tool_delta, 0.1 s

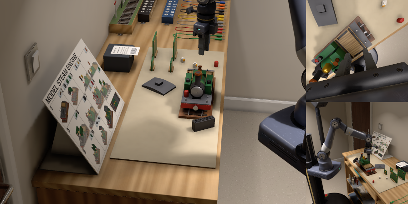R 194 884 1760, 0 100 -1, 52 1 86, 32. Base. Camera 1904, 0 54 84, 100 0 0

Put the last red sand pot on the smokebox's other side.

R507551517499506513501 B500500500
